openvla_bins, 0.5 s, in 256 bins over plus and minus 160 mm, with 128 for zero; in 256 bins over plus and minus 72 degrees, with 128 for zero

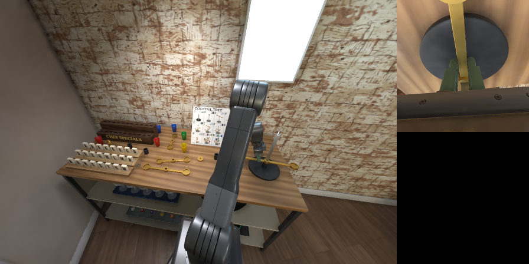R 382 169 838, 30 82 49, 25 -56 79, 14. Base. Head 9 36. Camera 1487, 0 -81 -58

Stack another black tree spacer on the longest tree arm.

127 129 129 128 128 128 68 128 128 128 128 128
